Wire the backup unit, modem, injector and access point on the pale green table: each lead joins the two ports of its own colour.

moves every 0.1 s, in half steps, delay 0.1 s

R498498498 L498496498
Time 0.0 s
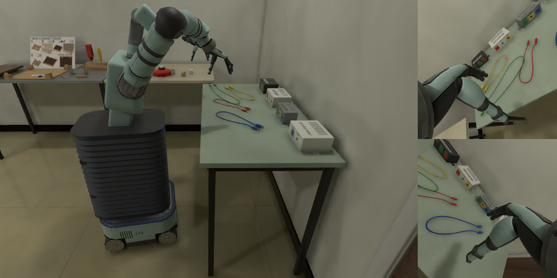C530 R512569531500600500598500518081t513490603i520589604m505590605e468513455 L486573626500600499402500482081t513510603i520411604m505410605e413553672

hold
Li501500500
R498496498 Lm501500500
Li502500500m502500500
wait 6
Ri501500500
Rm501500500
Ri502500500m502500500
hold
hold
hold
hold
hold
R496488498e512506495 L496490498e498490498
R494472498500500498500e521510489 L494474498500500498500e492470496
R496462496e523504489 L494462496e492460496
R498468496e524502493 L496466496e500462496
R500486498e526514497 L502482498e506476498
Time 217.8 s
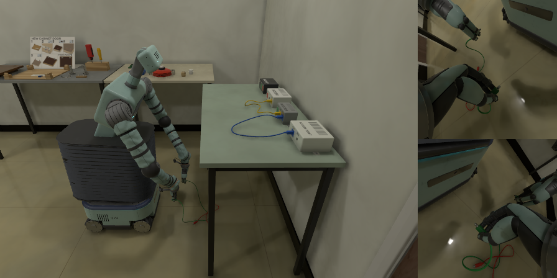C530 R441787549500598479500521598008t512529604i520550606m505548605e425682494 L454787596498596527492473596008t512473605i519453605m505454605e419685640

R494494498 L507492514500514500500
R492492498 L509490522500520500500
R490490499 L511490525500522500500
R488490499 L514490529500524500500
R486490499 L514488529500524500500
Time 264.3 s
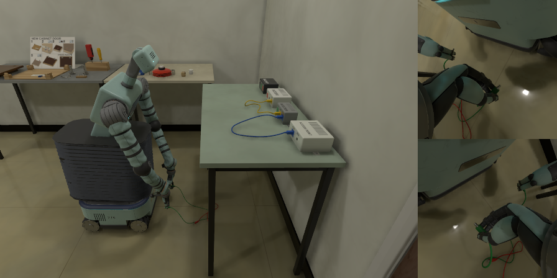C530 R429798543510593464500536593008t513529604i520550606m506548605e412687503 L430798596518593533521464591008t514473605i519452605m506454605e402689632

R480490497498512506500 L483490519504502508500
R486492499498506504500 L491492513502502504500
R492494500500504502500
hold
hold
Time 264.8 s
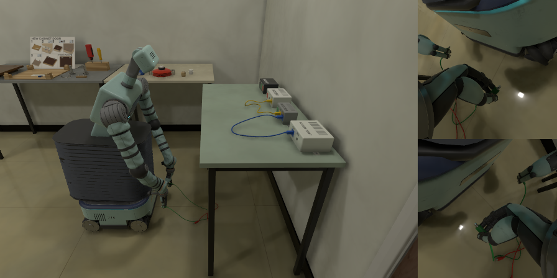C530 R424797542502593462507537592008t513529604i520550606m506548605e408687499 L427797599515593535524463590008t512473605i520453605m506453605e400689637

hold
hold
hold
L500498500t500488496m498507497
hold
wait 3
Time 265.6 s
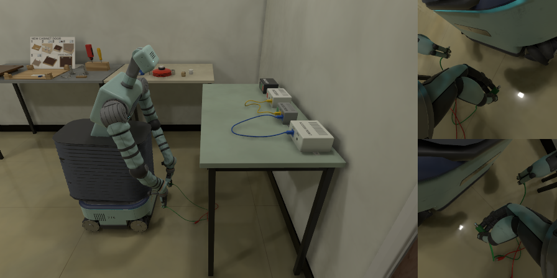C530 R424797542503593462506537593008t513529604i520550606m506548605e408687499 L427797599515593535524463590008t512473605i520453605m504454605e400689636

B497507500
Lt501487496 B492518500
B489524500
B491520500
hold
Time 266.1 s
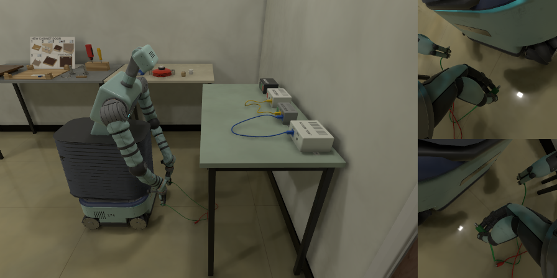C530 R422797549503593462506537593008t513529604i520550606m506548605e405687505 L424797606515593535524463590008t512473605i520453605m504454605e397689643

R500500498
Li499504498
hold
hold
Lm500506498
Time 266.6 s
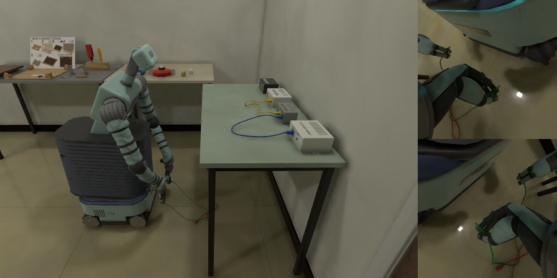C530 R421797551503593463506537593008t513529604i520550606m506548605e404687508 L424797608515593535524463590008t513473605i520453605m504454605e396689645

Rt502511497
hold
hold
hold
R498500498 L498498500
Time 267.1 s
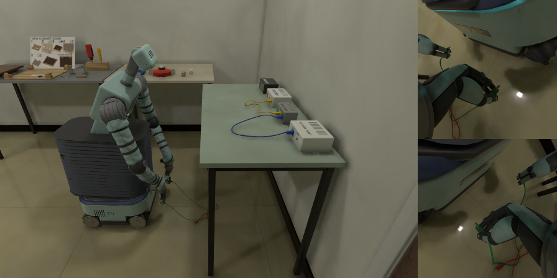C530 R421797551503593462506537593008t513529605i520550606m506548605e404687508 L424797608515593535524463590008t513473605i520452605m504453606e396689645

R498502496 L496502500502500500500
R498508492498500502500 L494508498502502500500
R495514490496502502500 L490514499504502502500
R495518488496502502500 L488516499504502502500
R495518486496500502500 L488518499504504500500
